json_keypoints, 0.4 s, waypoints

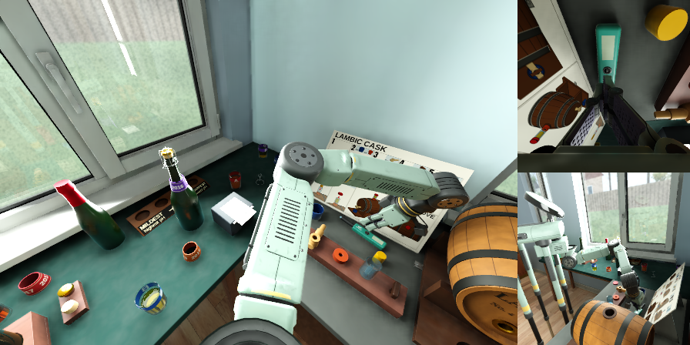R 580 -434 57, 31 20 -93, -54 84 0, 0. Base. Head -6 38. Camera 242 -9 581, 78 -8 -61, -11 -99 0
{"arm": {"points": [541.9, -457.8, 168.0, 584.9, -442.0, 56.7, 574.1, -425.2, 56.6]}, "base": [0.0, 0.0, 0.000], "head": [-0.106, 0.662]}

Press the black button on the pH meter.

{"arm": {"points": [542.1, -458.7, 156.7, 585.3, -442.9, 45.4, 574.3, -425.7, 45.4]}, "head": [-0.107, 0.660]}
